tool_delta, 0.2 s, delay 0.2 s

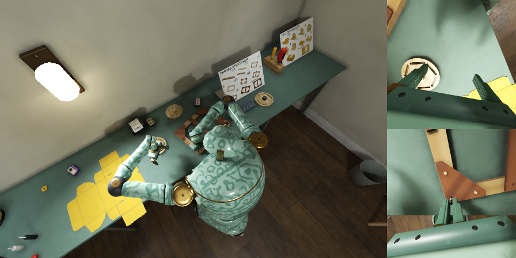R -68 1156 517, 1 100 0, 69 0 72, 8. L -334 1102 451, 1 100 0, -25 0 -97, 108. Base. Camera 1999, -8 86 51, 100 9 0

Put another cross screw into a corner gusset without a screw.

R500501511500498500492 L500500500 B500500500
